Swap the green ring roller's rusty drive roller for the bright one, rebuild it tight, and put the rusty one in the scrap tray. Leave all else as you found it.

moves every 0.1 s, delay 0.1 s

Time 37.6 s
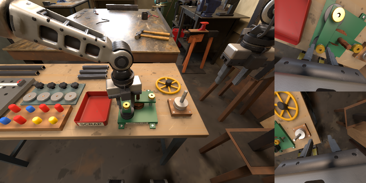C546 R580568327500600500600500491050e620511266 L489592317500600500600500499038e425506300 E500546

L500500500500560500500e495509502
L500500500500560500500
L500500500500560500500e496507501
L500500500500560500500
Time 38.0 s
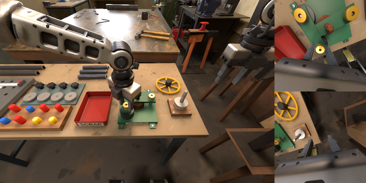C546 R580568327500600500600500491050e620511266 L489592317500600500562500422038e423510301 E500546

L500500500500561500500e496506501
L500500500500561500500
L500500500500560500500
L500501500500560500500e497506501
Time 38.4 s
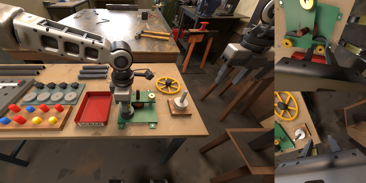C546 R580568327500600500600500491050e620511266 L489592317500600500477500403038e422514301 E500546

L500500500500560500500
L500500500500560500500
L500500500500560500500e496505500
L499500500500561500500
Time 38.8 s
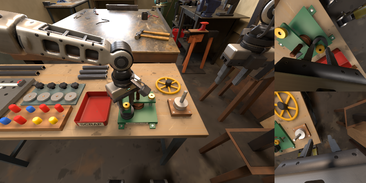C546 R580568327500600500600500491050e620511266 L489592317500600500410500457038e421517302 E500546

L500500500500561500500e498503500
L500500500500560499500
L500500500500560499500e498504500
L500500500500560500500
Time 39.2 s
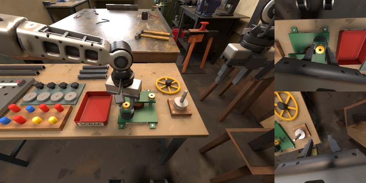C546 R580568327500600500600500491050e620511266 L489592317500600500410500544038e420518302 E500546

L500500500501552500478
L500500500500511500500e500500500
L500500500500466500500
L500500500500444500500e503495500
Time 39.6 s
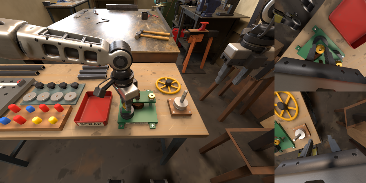C546 R580567327500600500600500491050e620511266 L489592317500600500435500576027e420519302 E500546

L500500500500440500500
L500500501500439500500e501493499
L500500501500439500500
L500500501500440500500
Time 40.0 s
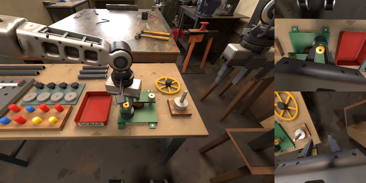C546 R580568327500600500600500491050e620511267 L489592317500600500400500497027e421517302 E500546

L500500501500440500500e502493499
L499500501500439500500
L499500500500439500500
L499500500500440500500e503492499
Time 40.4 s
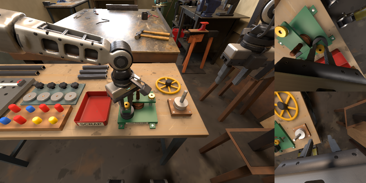C546 R580568327500600500600500491050e620511266 L489592317500600500440500420027e422514301 E500546

L499500500500440500500
L499500500499439500500e504493499
L499500500499439500500
R500500500 L499500500500440500500e504491498
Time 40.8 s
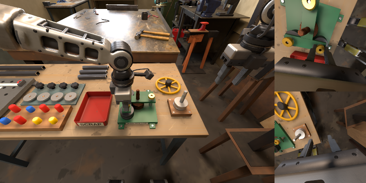C546 R580568327500600500600500491050e620511266 L489592317500600500526500403027e423511301 E500546

L499500500499440500500
L499500499499439500500e504490498
L499500499500439500500
L500500499500440500500e505488497
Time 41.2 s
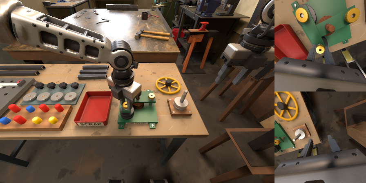C546 R580568327500600500600500491050e620511266 L489592317500600500592500460027e425507300 E500546

L500500499499440500500
L500500499500440500500
L500500499500439500500e507489497
L500500499500439499500
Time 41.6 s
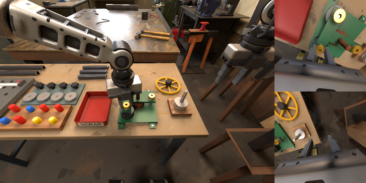C546 R580568327500600500600500491050e620511266 L489592317500600500589500546027e428502299 E500546

L501500499500444500500e509487496
L501500499500465500500
L501500499500487499500
hold
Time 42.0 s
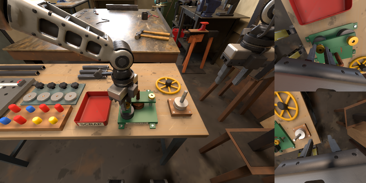C546 R580568327500600500600500491050e620511266 L489592317500600500542500591027e430499298 E500546

hold
L501500500500525500511
L501500500500550500500e493509503
L500500500500561499500
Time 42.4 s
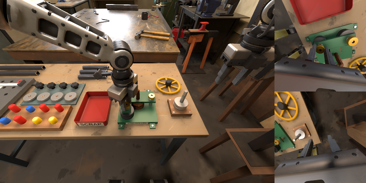C546 R580568327500600500600500491050e620511266 L489592317500600500562500578038e429501298 E500546

L500500500500561500500
L500500500500560500500e494511503
L500500500500560500500
L500500500500560500500
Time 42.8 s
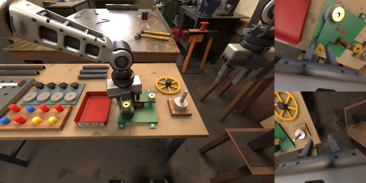C546 R580568327500600500600500491050e620511266 L489591317500600500600500500038e425506300 E500546

L500501500500561500500e496509502
L500500500500561500500
L500500500500560500500
L500500500500560500500e496508502
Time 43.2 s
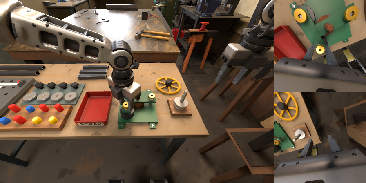C546 R580568327500600500600500491050e620511266 L489591317500600500562500421038e423511301 E500546

L500500500500560500500
L500500500500560500500e498506501
L499501500500560500500
L500500500500561500500e498506501
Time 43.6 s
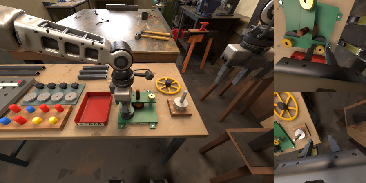C546 R580568327500600500600500491050e620511266 L489592317500600500477500403038e422514301 E500546

L500500500500561500500
L500500501500560500500e499505501
L500500500500560500500
L500500499500560500500e497504500
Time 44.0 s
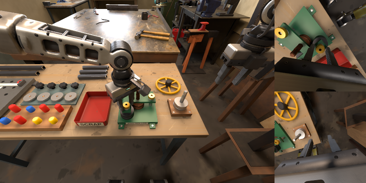C546 R580568327500600500600500491050e620511266 L489592317499600500410499457038e421517302 E500546

L500500500500560499500
L500500500500560499500e498504500
L500500500500561500500
L500500500501561500500
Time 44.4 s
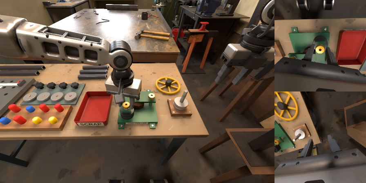C546 R580568327500600500600500491050e620511266 L489592317500600500410500544038e420519302 E500546

L500500500500552500478e498502500
L500500500500510500500
L500500501500466500500
L500500501500444500500e502497500
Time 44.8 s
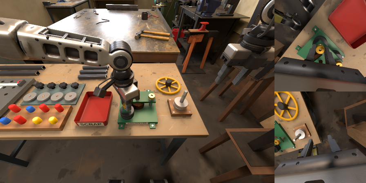C546 R580568327500600500600500491050e620511266 L489592317500600500434500575029e420519302 E500546

L500500501500439500500
L500500501500439500500e502493499
L500500501500439500500
L500500501500439500500
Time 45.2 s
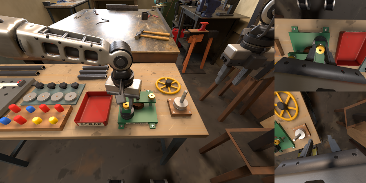C546 R580568327500600500600500491050e620511266 L489591317500600500400500497029e421517302 E500546

L500500501500439500500e502492499
L499500501500440500500
L499500501500440500500
L499500501500439500500e503492499
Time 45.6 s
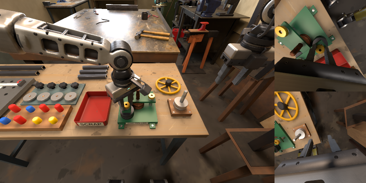C546 R580568327500600500600500491050e620511266 L489591317500600500440500420029e421515301 E500546

L499500500500439500500
L499500500500440500500
L499500500499440500500e503491498
L499500500499439500500
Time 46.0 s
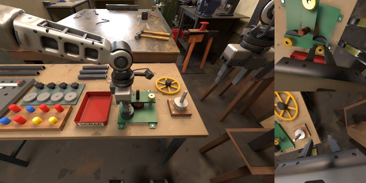C546 R580568327500600500600500491050e620511266 L489592317500600500525500403029e423511301 E500546

L499500500499439500500
L499500499499440500500e504490498
L499500499499440500500
L499500499499439500500
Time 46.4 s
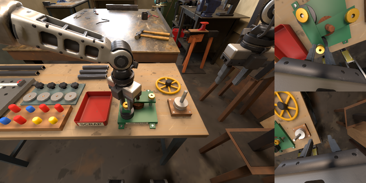C546 R580568327500600500600500491050e620511266 L489592317500600500591500459029e425507300 E500546

L500500499499439500500e506489497
L500500499499440500500
L500500499500440500500
L500500499500440500500e507489497
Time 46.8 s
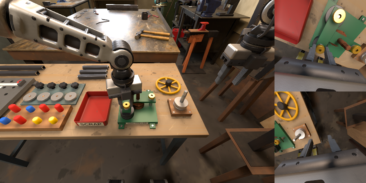C546 R580568327500600500600500491050e620511266 L489591317500600500589500546029e427503299 E500546

L501500499500448499510
L501500499500489500509e502496499
L500500500500534500500
L500499501500556500500e492511503
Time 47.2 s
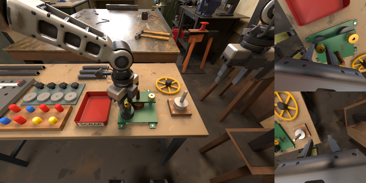C546 R580568327500600500600500491050e620511266 L489592317500600500564500577038e428502299 E500546

L499500500500560500500
L500500500500560500500e494511503
L500500500500560500500
L500500501500561500500e495509502
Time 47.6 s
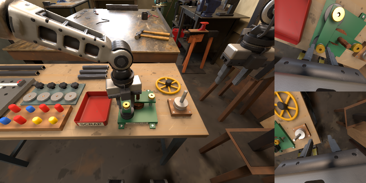C546 R580568327500600500600500491050e620511266 L489591317500600500600500500038e425507300 E500546

L500500500500561500500
L500500500500560500500e496509502
L500500500500560500500
L500500500500560500500e496506501
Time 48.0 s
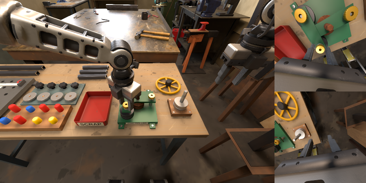C546 R580568327500600500600500491050e620511266 L489591317500600500562500422038e423511301 E500546

L500500500500560500500
L500501500500560500500
L500501500500561500500e497507501
L499500500500561500500
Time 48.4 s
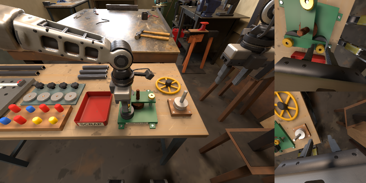C546 R580568327500600500600500491050e620511266 L489591317500600500477500403038e422514301 E500546

L500499500500560500500e497503500
L500500500500560500500
L500500500501560500500
L500501500500560500500e499505501
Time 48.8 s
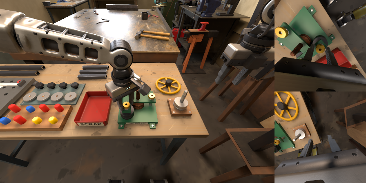C546 R580568327500600500600500491050e620511266 L489591317499600500410499457038e421517301 E500546

L500500500500560500500
L500500500500561500500
L500500500500561500500e497505500
L500500500500560499500
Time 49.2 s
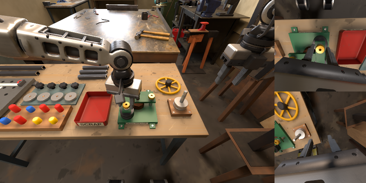C546 R580568327500600500600500491050e620511266 L489591317500600500410500544038e420519302 E500546

L500500500500556500500e499502500
L500500500500535500500
L500500500500513500500
L500500500
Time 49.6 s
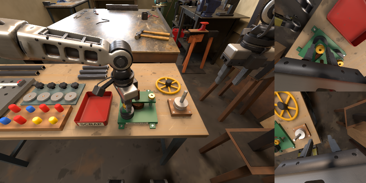C546 R580568327500600500600500491050e620511266 L489591317500600500455500589038e420520302 E500546

hold
L500500500500496500478
L500500500500476500500
L500500500500453500500e502497500
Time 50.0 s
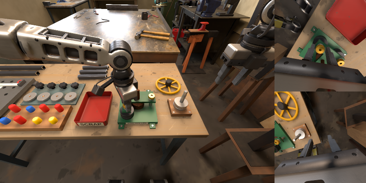C546 R580568327500600500600500491050e620511266 L489591317500600500450500587028e420520302 E500546

L500500500500443500500
L500500500500441500500e501493499
L500500500500441500500
L500500500500441500500
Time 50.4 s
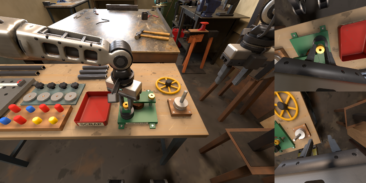C546 R580568327500600500600500491050e620511266 L489591317500600500402500521027e421518302 E500546

L500500500500441500500e501493499
L500500500500441500500
L500500500500441500500
L499500500499441500500e502494499
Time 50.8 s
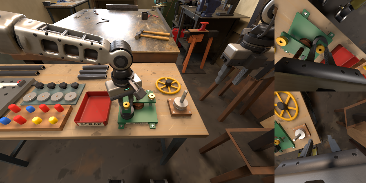C546 R580568327500600500600500491050e620511266 L489591317500600500421500438027e421516301 E500546

L499500500500441500500
L499500500500441500500e503492499
L499500500499441500500
L499500500500441500500e504493499
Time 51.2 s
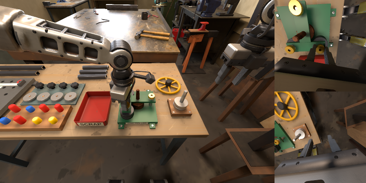C546 R580568327500600500600500491050e620511266 L489591317500600500497500400027e422513301 E500546

L499500500500441500500
L499500500499441500500e504491498
L499500500500441500500
L500500499500441500500
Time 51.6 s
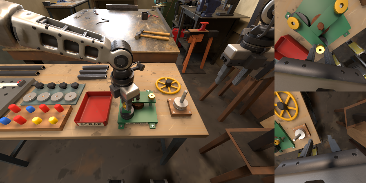C546 R580568327500600500600500491050e620511266 L489591317500600500575500434027e424509300 E500546

L500500499499441500500e504490498
L500500499500441500500
L500500499500441500500
L500500499500441499500e507490497
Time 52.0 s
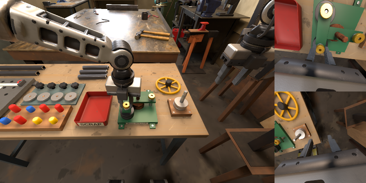C546 R580568327500600500600500491050e620511266 L489591317500600500599500515027e426505299 E500546

L500500499500441500500
L500500500500441500500e508487496
L500500500500441499500
L501499500500445500500
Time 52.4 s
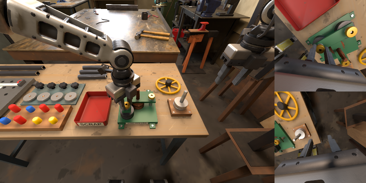C546 R580568327500600500600500491050e620511266 L489591317500600500551500586027e429500298 E500546

L501498500500466500500e506492497
L500496500500488500500
hold
hold
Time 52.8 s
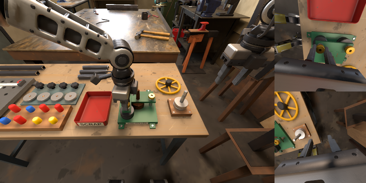C546 R580568327500600500600500491050e620511266 L489590317500600500512500599027e430497297 E500546

L500500500500500500500
hold
L500499500
L500492501500501500500
L498484504500503500500
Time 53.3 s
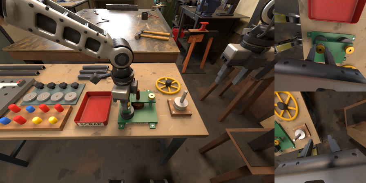C546 R580568327500600500600500491050e620511266 L489589317500600500513500599027e430497296 E500546

L493480516500510500500
L487481530500517500500
L481488544500522500500e489512503
L477496554500525500500e493518507
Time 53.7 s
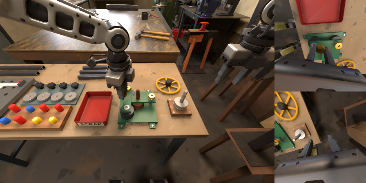C546 R580568327500600500600500491050e620511266 L484581329500600500534500594027e425499296 E500546

L475499559500526500500e498523510
L475500558501526500500e502524511
L476503554501526500500e508525512
L479508549501527500500e514526513
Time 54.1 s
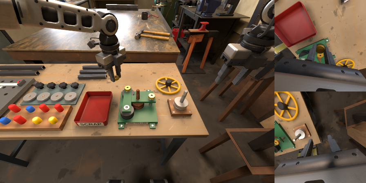C546 R580568327500600500600500491050e620511266 L473581353501600499567500574027e426509301 E500546

L484519538501527500500e514527511
L489530527501526500500
L495542514501526501500
L499549505501524501500
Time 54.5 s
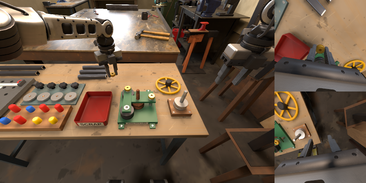C546 R580568327500600500600500491050e620511266 L467594365500600499590500543027e431522305 E500546

L500543501501517500500
L500531501501509500500
L501519500
L501511500500501500513e505504501
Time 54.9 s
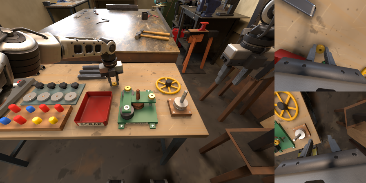C546 R580568327500600500600500491050e620511266 L467608366500600500596500528027e432531306 E500546

hold
L500501500
hold
hold
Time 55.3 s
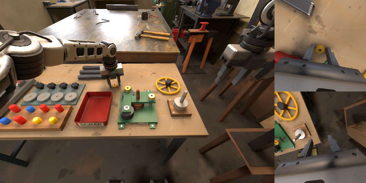C546 R580568327500600500600500491050e620511266 L467610366500600500596500527040e433531306 E500546

hold
L500494500
L500487500
L500482500500502500500
L500481500500507500506
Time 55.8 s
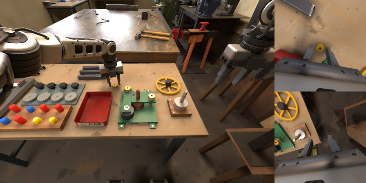C546 R580568327500600500600500491050e620511266 L467605366500600500596500526040e432529306 E500546

L500481500500518500500
L500480500500531500500
L501481499500544500500e498491499
L501481498500552500500e498490499
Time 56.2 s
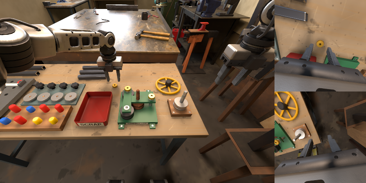C546 R580568327500600500600500491050e620511266 L467597366500600500599500483046e431525305 E500546

L503481497500556500500e497491498
L505481495500557500500e496492498
L506484492500558500500e495493498
L508487490500558500500
